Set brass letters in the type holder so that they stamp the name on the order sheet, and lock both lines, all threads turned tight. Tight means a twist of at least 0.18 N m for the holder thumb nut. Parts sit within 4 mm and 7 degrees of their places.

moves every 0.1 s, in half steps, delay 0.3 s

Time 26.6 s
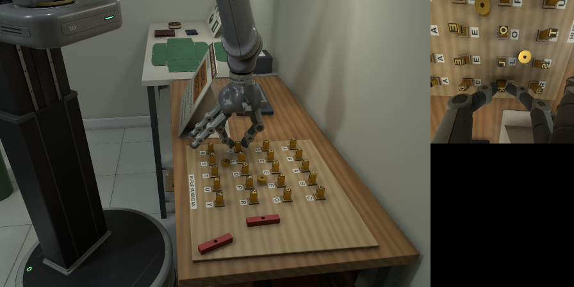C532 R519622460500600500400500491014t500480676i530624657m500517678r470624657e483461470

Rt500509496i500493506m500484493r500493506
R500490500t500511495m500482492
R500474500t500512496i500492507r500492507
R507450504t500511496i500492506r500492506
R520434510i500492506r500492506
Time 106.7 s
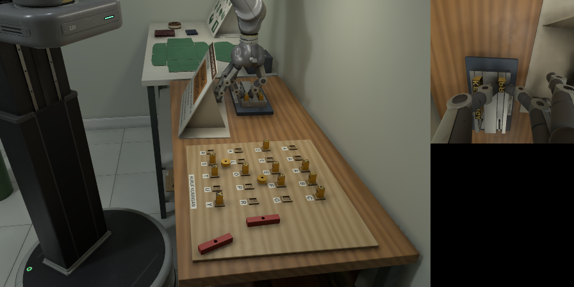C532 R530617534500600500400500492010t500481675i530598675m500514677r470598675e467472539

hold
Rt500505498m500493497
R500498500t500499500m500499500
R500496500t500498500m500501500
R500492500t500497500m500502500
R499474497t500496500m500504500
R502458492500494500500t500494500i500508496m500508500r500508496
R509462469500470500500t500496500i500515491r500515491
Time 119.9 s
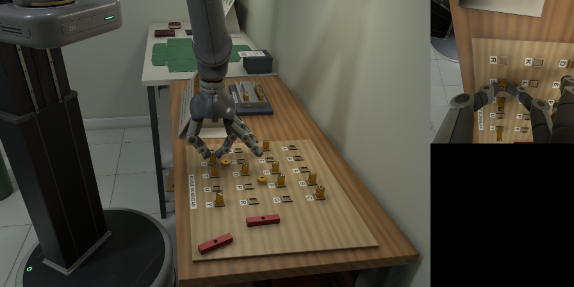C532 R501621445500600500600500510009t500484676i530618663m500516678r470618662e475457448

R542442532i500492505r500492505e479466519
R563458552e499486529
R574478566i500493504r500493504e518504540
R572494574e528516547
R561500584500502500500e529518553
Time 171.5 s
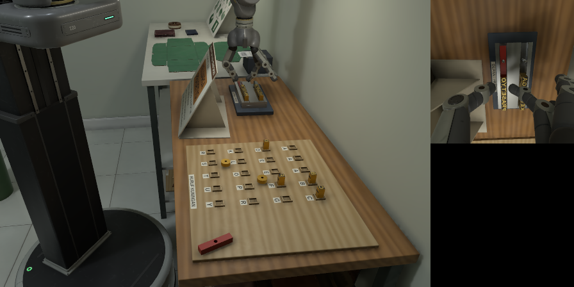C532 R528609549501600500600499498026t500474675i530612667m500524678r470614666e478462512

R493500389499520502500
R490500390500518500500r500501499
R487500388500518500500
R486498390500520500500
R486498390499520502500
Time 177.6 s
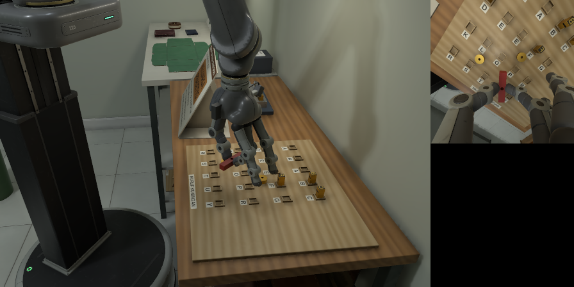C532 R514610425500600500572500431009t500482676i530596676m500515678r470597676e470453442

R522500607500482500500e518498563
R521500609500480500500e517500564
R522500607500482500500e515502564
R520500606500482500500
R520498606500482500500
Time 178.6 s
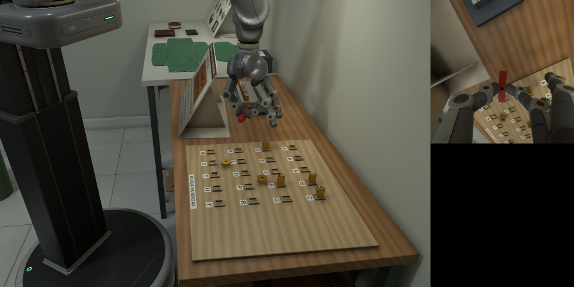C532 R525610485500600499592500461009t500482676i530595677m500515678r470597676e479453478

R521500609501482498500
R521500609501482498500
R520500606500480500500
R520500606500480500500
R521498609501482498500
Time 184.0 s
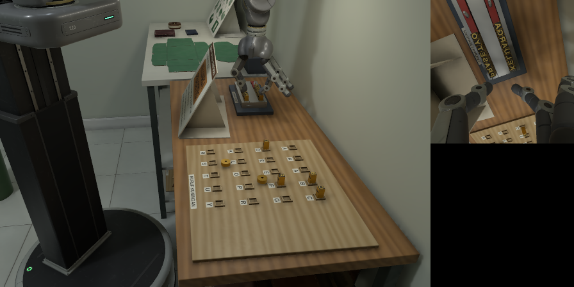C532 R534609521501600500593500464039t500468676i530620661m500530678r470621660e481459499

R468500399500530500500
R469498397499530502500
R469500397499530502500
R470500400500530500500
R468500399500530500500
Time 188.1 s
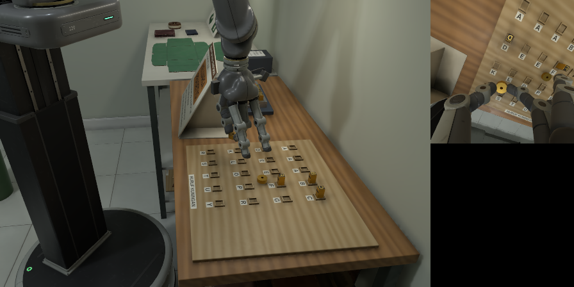C532 R517609455500600500550500414019t500476676i530608670m500518678r470607670e475451461

R520500608500468500500
R514500610502468501500i500505497r500498501
R511500611503470499500
R505500610501470498500
R504500612500468500500
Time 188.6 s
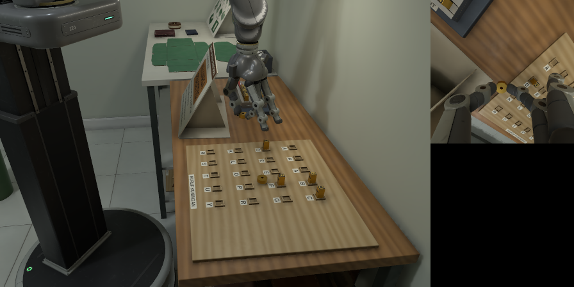C532 R524609485500600499574500433019t500476676i530602674m500518678r470599675e478453480

R504498612500468500500
R505498610501468498500
R503500609501468498500
R503500609500468500500
R505500610500468500500
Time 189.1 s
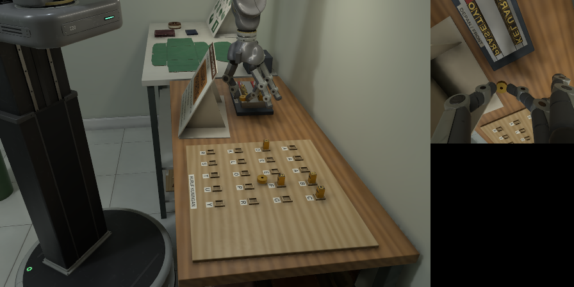C532 R526609516500600500591500458019t500476676i530607671m500518678r470598675e479455496

R505500610502470501500e501528543
R504500607500470500500e502530541
R504500598501470498500e499528542
R503502589501474498500e498528539
R500504563501482498500e499524529
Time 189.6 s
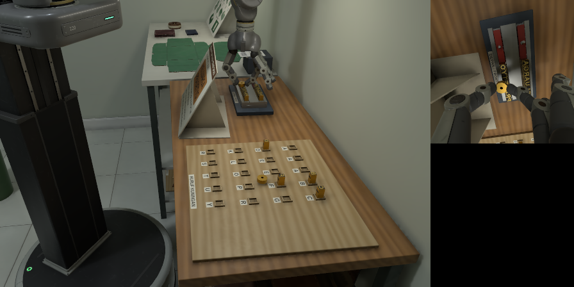C532 R528609546500600500599500487019t500476676i530608671m500518678r470598675e478461511

R502504537502490501500e500518518
R502504514502496501500e501510507
R501504503e502504501
R500504500501500498500e503502499
R501504498
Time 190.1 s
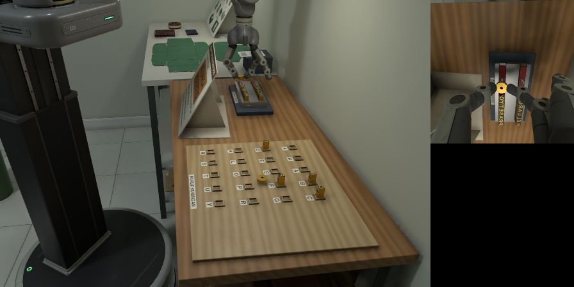C532 R528610564500600500600500506019t500476676i530608671m500518678r470598675e478469520

hold
hold
R498500499m500487496r500499500
hold
R500500500
Rr500497501
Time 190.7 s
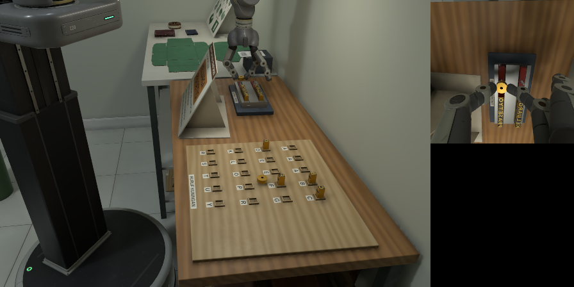C532 R528612564500600500600500506019t500476676i530608671m500518678r470598675e478469520

hold
hold
R500500500
R500502500
R500504500
R500504500
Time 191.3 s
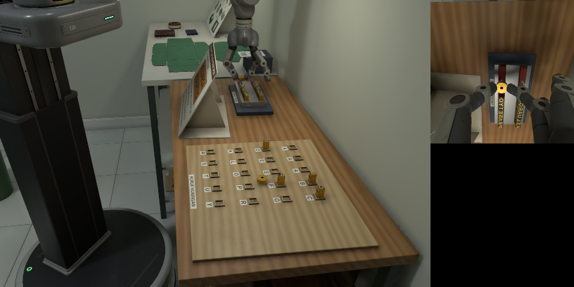C532 R528612564500600500600500506019t500477676i530608671m500519678r470595676e478469520

R500506500
R500508500
R500508500
R500508500
R501510498
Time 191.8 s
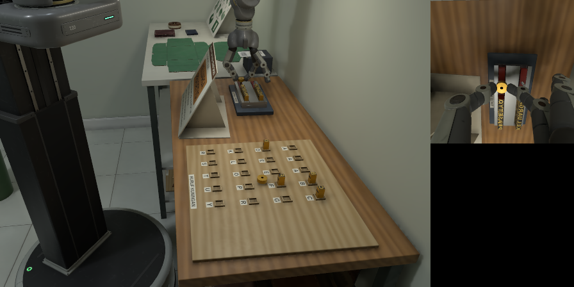C532 R528613564500600500600500506019t500477676i530608671m500519678r470594676e478470520

R501508498
R500506500
hold
hold
Rt500507497m500490496
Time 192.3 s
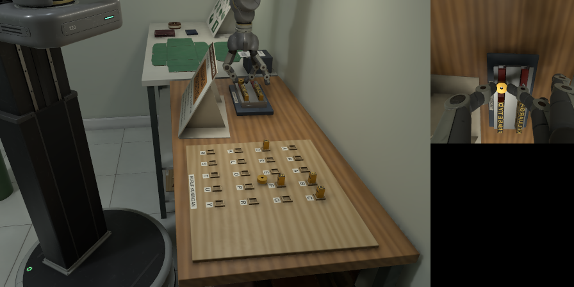C532 R528616564500600500600500506019t500477676i530608671m500519678r470594676e479472521

R501500498t500502499m500496499
R501498498t500499500m500501500
R501494498t500498500m500502500
R500476496t500497500m500504500
R499460488500498500500t500496500m500504500
R500466455500488500500t500493500i500508494m500509500r500515492
R502482416500478500500i500507495r500517491
R504494394499472502500t500496500i500513490r500517490
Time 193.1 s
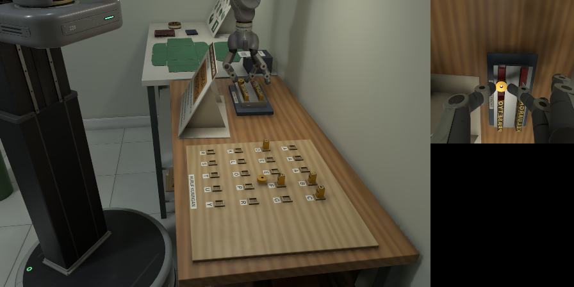C532 R529613564500600500600500506023t500474676i530608671m500521678r470594676e479470520

R503498392499472502500r500516489
R502500394500472500500i500507495r500514489
R502500394500472500500i500505496
R503500392499472502500i500505495r500506495
R503500392499472502500
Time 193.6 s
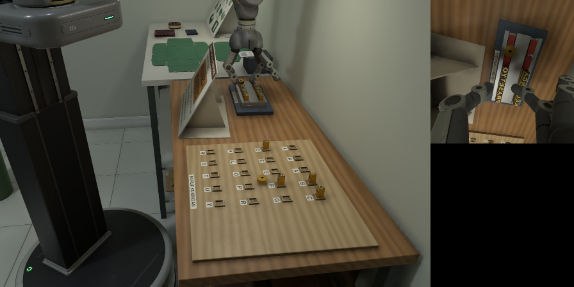C532 R529608542500600500597500525038t500468676i530618663m500529678r470613666e480462506

R504500394500472500500
R502500394500472500500
R502500394499472502500
R503500392499472502500
R504500394500472500500
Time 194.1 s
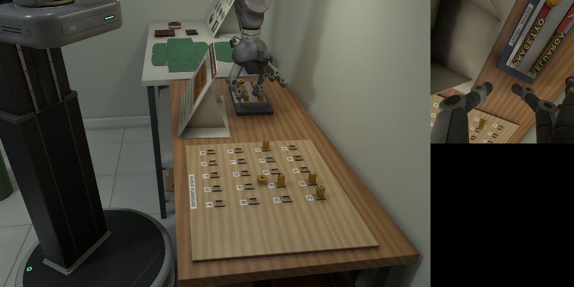C532 R530608513500600500586499551039t500468676i530624657m500530678r470624657e482457485

R504498394500472500500
R503498392500474500500
R503500392500474500500
R503502392500472500500
R504500394498472499500
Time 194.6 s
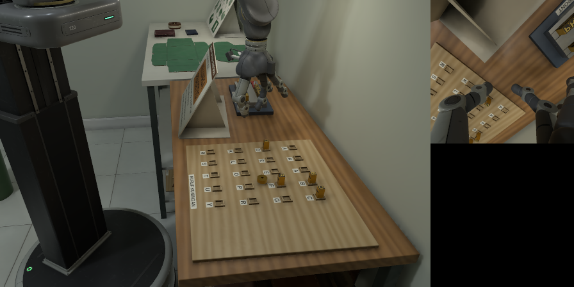C532 R531608483500600500569500573039t500468676i530624657m500530678r470624657e480457463

R504500394498472499500
R502500394499472502500
R503502392500472500500
R504506394500472500500
R502520407500476500500
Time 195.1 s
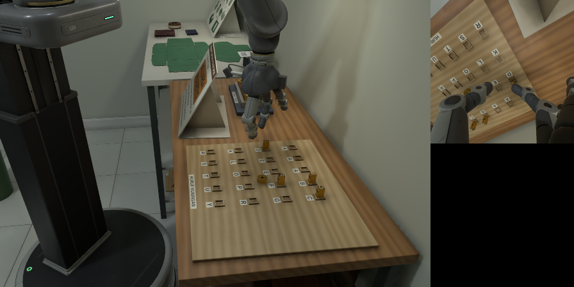C532 R532608454500600500547500588039t500468676i530624657m500530678r470624657e474459443

R501534422500480500500
R501540449498488499500
R500538478498494499500
R500526496
R502514501
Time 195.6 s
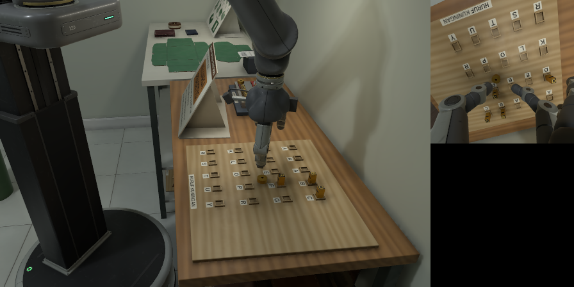C532 R532613427500600501524499597039t500468676i530624657m500530678r470624657e469468426

hold
R500502500
R499502502
hold
hold
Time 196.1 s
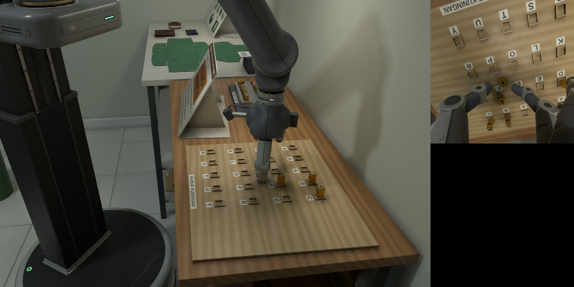C532 R532619424500600500521500598039t500468676i530624657m500530678r470624657e470473424

hold
R499512502t500505500m500494500
R496524503
R496528503
R499522502t500505500m500494500
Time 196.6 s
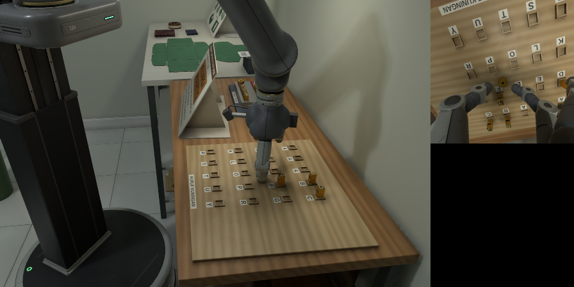C532 R532619424500600500521500598039t500468676i530624657m500530678r470624657e471473424

R500512500t500504500m500494500
R500506500t500504500
Rt500504500m500494500
Rt500501500m500497499
Rt500504499i500497503m500492497r500497503
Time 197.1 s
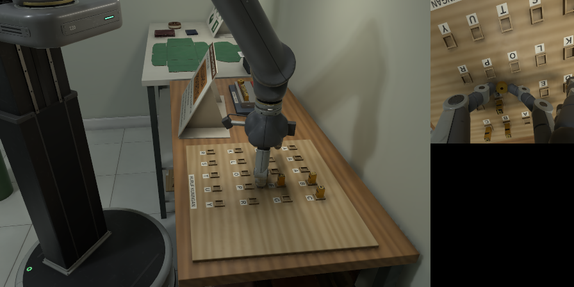C532 R532625425500600500521500598023t500475676i530624657m500521678r470624657e473477424

R498500499t500508497i500494505m500487494r500493506
R498490499t500509497i500493506m500485494r500493506
R500474500t500510497i500492506r500492506
R502450505i500492506r500492506
R501432516500502500500i500492506r500492506
R503438548500508500500i500492505r500492505e490450524
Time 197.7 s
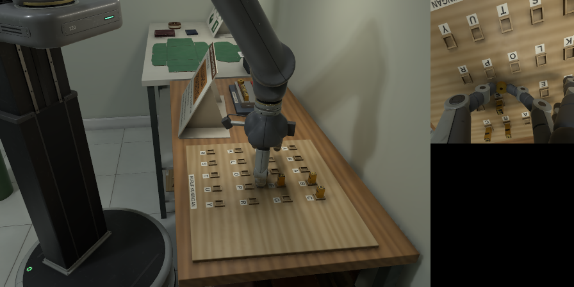C532 R532624425500600500521500598019t500476676i530620661m500518677r470619662e472476424

R506456581500514500500i500492505r500492505
R508478600499516502500i500492505r500492505
R508492605499518502500i500492505r500492505
R505500606502518501500i500492505r500493504
R507500606502516501500i500492504r500496502
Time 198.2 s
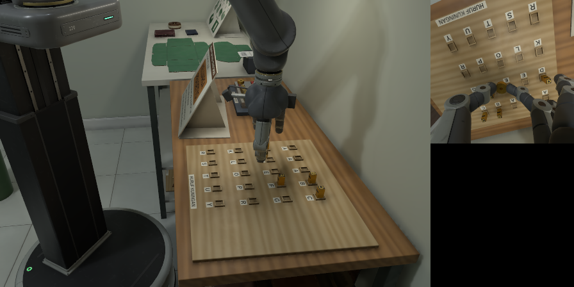C532 R532610435501600500527500596019t500476676i530608669m500518677r470607670e470464430

R507500606500516500500
R508498605500518500500r500498501
R508498605500518500500i500498501
R508500605500516500500
R505500606502516501500
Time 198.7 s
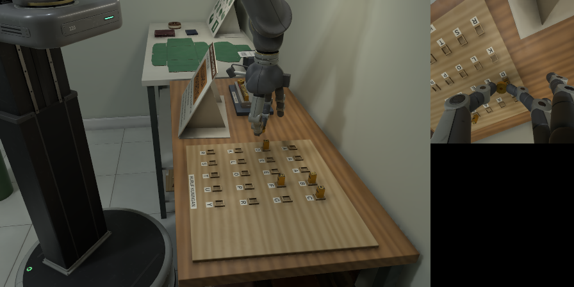C532 R534609464500600500543500590019t500476676i530597676m500518677r470599675e478461448

R505500606503516499500
R505500606501518498500
R506500604500518500500
R507498606500516500500
R507498606500516500500
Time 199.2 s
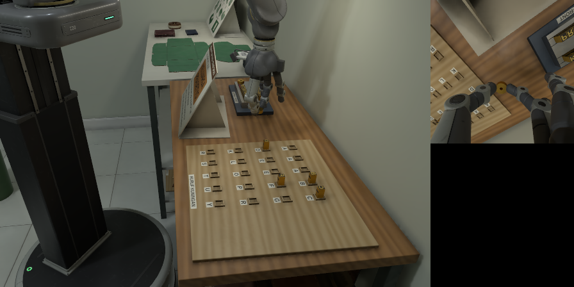C532 R536609493500600500557500582019t500476676i530595676m500518677r470598675e483461467

R506500604500516500500
R506500604501518498500e504520563
R508500605501518498500
R507500606501516498500
R507500606500516500500
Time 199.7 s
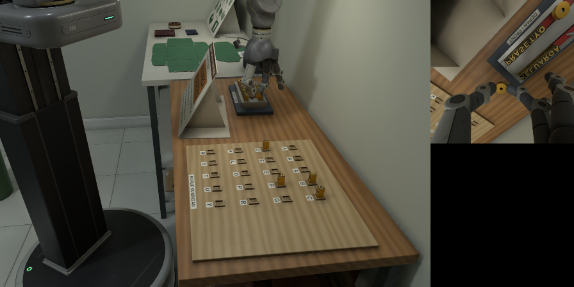C532 R538609523499600500570501571019t500476676i530595676m500518677r470598676e485465487

R506498604500516500500
R506500595503516499500
R504502581503514499500
R503504555501510498500
R502504532
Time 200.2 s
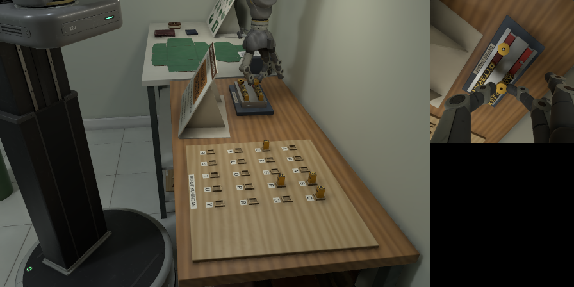C532 R540609552500600499581501559019t500476676i530595676m500518677r470598676e485472506

R501504512t500510496m500487496r500499500
R502504501
R501504498
R500504500500502500500r500498501
hold
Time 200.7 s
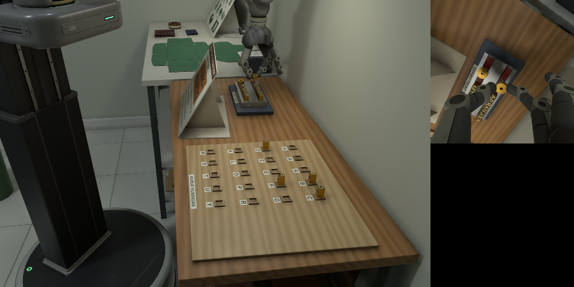C532 R541610566500600500585500552019t500476676i530595676m500518678r470597676e484478515

hold
hold
R498500499
hold
R500500500
hold
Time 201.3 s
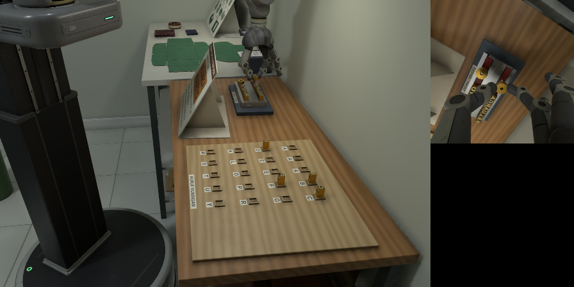C532 R541611565500600500586500552019t500477675i530595676m500519678r470595677e484479515

hold
R499500502
R499502502
R499504502
R500506500
R500506500
R498508499
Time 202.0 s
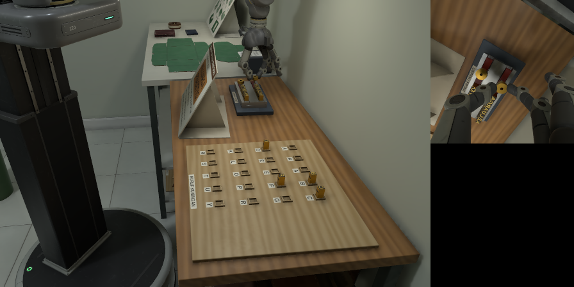C532 R541612566500600500586500552019t500477675i530595676m500519678r470595677e484479515

R498510499
R500510500
R500508500
R500506500
R500504500
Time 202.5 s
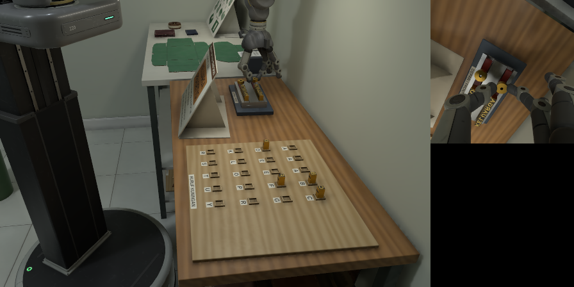C532 R541614566500600500586500552019t500477675i530595676m500519678r470595677e485481516

R501502498
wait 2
R501500498t500504499m500492498
R501496498t500500501m500499500
R500492500t500498500m500501500
R500486500t500497500m500503500
